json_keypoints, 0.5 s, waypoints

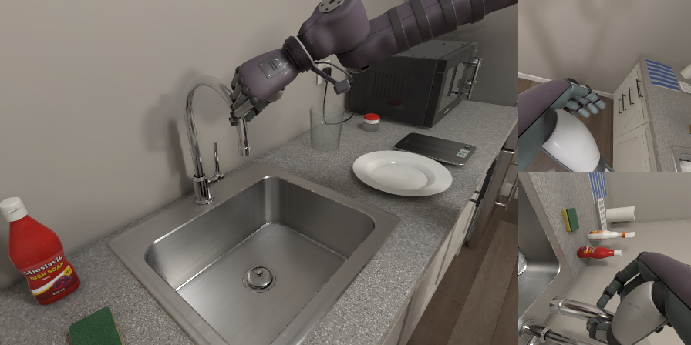R 329 -785 1197, 1 -71 -71, 100 1 0, 7, tips 17 25 139, 15 57 140, 7 38 66, -9 36 58, -23 36 52. L 490 31 1352, -3 -79 -61, -90 -23 36, 114, tips 15 24 137, 21 -109 141, 4 -109 141, -13 -110 136, -28 -111 118. Camera 721 -345 1406, -61 -62 -50, -69 72 -6
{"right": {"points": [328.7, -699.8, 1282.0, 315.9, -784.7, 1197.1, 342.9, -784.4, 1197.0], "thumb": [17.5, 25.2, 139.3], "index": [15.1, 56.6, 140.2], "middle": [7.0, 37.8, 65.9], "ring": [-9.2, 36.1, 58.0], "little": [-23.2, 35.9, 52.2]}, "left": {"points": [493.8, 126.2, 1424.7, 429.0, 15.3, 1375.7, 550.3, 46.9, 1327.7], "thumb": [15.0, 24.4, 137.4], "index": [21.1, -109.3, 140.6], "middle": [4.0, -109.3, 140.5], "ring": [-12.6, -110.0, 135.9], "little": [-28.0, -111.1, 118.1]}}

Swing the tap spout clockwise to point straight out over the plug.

{"right": {"points": [328.4, -702.7, 1280.0, 312.7, -787.7, 1195.1, 345.9, -787.2, 1195.0], "thumb": [17.3, 20.0, 139.6], "index": [14.7, 60.8, 140.5], "middle": [7.0, 36.9, 65.8], "ring": [-9.2, 36.2, 57.9], "little": [-23.2, 36.0, 52.2]}, "left": {"points": [493.9, 126.0, 1424.5, 429.1, 15.1, 1375.5, 550.5, 46.6, 1327.5]}}
